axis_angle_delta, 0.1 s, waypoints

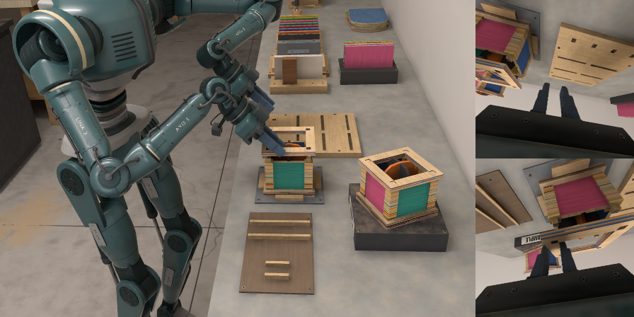R 517 -34 128, 64 24 -73, -35 94 0, 21. L 412 150 142, 66 24 -71, -35 94 0, 22. Base. Camera 945 -1049 758, -41 76 -51, 90 44 -6

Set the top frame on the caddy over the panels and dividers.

right position: -0.1 0.6 -1.1; rotation: 0.85 0.22 0.47 0.2; gripper: 0.0
left position: 0.0 -0.1 0.0; rotation: -0.76 0.48 0.44 0.7
base: 0.0 0.0 0.0
